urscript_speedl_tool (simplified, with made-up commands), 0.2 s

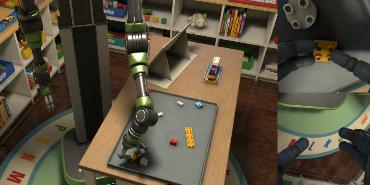R -520 1362 1437, 17 92 -35, 40 -39 -83, 45, tips 0 -32 145, 12 30 147, -12 30 147. L -12 1194 935, 2 100 1, -87 2 -48, 21, tips 0 19 129, 12 -20 130, -12 -20 131. Base. Camera 1989, 1 65 76, 100 -1 0

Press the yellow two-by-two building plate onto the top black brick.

right: speedl(in_tool([0.000, 0.000, 0.000, 0.00, 0.00, 0.00]), a=5)
right: rq_move(163)
right: set_thumb([0.000, 0.000, 0.000])
right: set_index([0.000, 0.000, 0.000])
right: set_middle([0.000, 0.000, 0.000])
left: speedl(in_tool([-0.012, -0.039, -0.089, 0.00, 0.00, 0.04]), a=5)
left: rq_move(242)
left: set_thumb([0.000, 0.000, 0.000])
left: set_index([0.000, 0.000, 0.000])
left: set_middle([0.000, 0.000, 0.000])
set_base([0.000, 0.000, 0.00])
